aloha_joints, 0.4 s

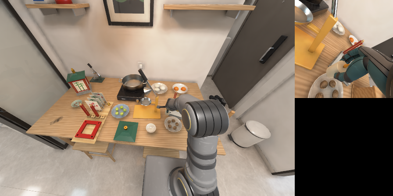R joints -22 20 -12 120 -61 11 82, 507 52 167, 1 0 -100, 98 -22 1, 29, tips 13 18 105, 20 59 105, 5 59 105. Torso joints 565. Base. Head 6 46. Camera 19 167 788, 69 7 -72, 10 -100 0
[-0.381, 0.351, -0.217, 2.098, -1.069, 0.200, 1.430, 0.35, 0.013, 0.018, 0.105, 0.020, 0.059, 0.105, 0.005, 0.059, 0.105, 0.565, 0.000, 0.000, 0.000, 0.100, 0.800]

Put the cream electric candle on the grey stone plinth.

[-0.122, 0.622, -0.123, 1.778, -0.894, 0.246, 1.292, 0.17, 0.014, 0.039, 0.099, 0.019, 0.049, 0.103, 0.005, 0.049, 0.102, 0.565, 0.000, 0.000, 0.000, 0.099, 0.800]
